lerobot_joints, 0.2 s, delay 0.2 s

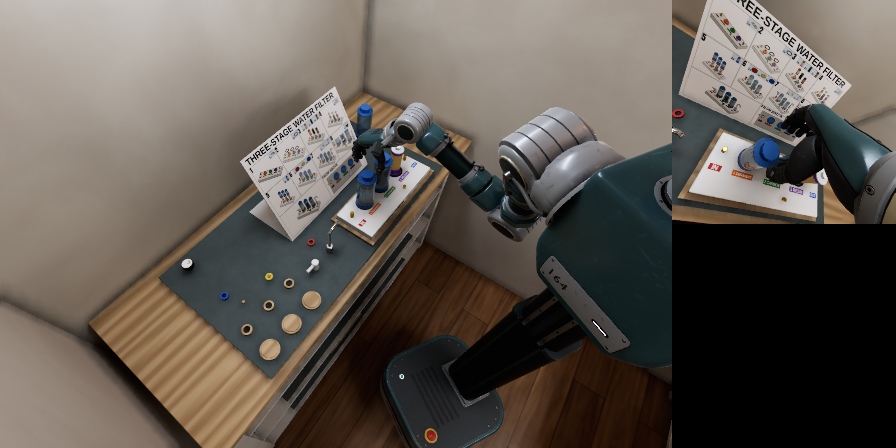R joints -27 6 74 123 25 -80 11, 120 -564 225, 2 1 -100, 37 -93 0, 66, tips 15 6 124, 21 87 125, 4 87 125, -12 88 122, -28 90 109. Torso joints 897. Base. Camera 480 54 954, -22 -52 -82, -92 39 0
{"j1.pos": -27.4, "j2.pos": 6.0, "j3.pos": 73.6, "j4.pos": 122.6, "j5.pos": 25.1, "j6.pos": -79.7, "j7.pos": 11.1, "grip.pos": 69, "thumb_x.pos": 15.3, "thumb_y.pos": 6.1, "thumb_z.pos": 124.4, "index_x.pos": 21.0, "index_y.pos": 87.3, "index_z.pos": 125.4, "middle_x.pos": 4.1, "middle_y.pos": 87.5, "middle_z.pos": 125.0, "ring_x.pos": -12.4, "ring_y.pos": 87.9, "ring_z.pos": 122.1, "little_x.pos": -27.9, "little_y.pos": 90.1, "little_z.pos": 108.9, "t1.pos": 896.9, "forward.pos": 0.0, "left.pos": 0.0, "turn_left.pos": 0.0}

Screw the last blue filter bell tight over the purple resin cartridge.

{"j1.pos": -27.4, "j2.pos": 6.1, "j3.pos": 73.6, "j4.pos": 122.4, "j5.pos": 25.2, "j6.pos": -79.7, "j7.pos": 11.0, "grip.pos": 69, "thumb_x.pos": 15.4, "thumb_y.pos": 6.1, "thumb_z.pos": 124.4, "index_x.pos": 20.9, "index_y.pos": 86.8, "index_z.pos": 125.4, "middle_x.pos": 4.1, "middle_y.pos": 87.7, "middle_z.pos": 125.1, "ring_x.pos": -12.4, "ring_y.pos": 88.1, "ring_z.pos": 122.1, "little_x.pos": -28.0, "little_y.pos": 89.2, "little_z.pos": 108.5, "t1.pos": 896.9, "forward.pos": 1.1, "left.pos": -3.7, "turn_left.pos": -2.3}
